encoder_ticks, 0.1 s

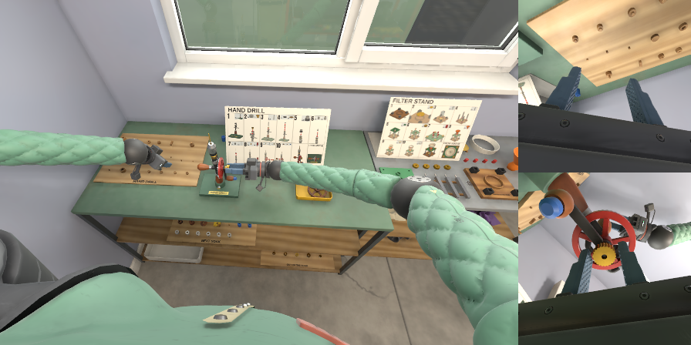R joints 58 9 -103 66 9 44 71, 688 300 146, -21 98 0, -89 -19 41, 35. L joints 76 81 -116 112 27 -39 -135, 643 579 169, 55 10 -83, 31 90 32, 60. Torso joints 903. Base. Camera 137 27 895, 59 15 -79, 25 -97 0
2705,2154,875,2802,2152,2545,2855,35,2918,2966,723,3320,2358,1610,507,60,903,0,0,2048

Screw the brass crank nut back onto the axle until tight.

2706,2155,874,2803,2152,2545,2858,3,2918,2966,723,3321,2358,1609,507,60,903,0,0,2048
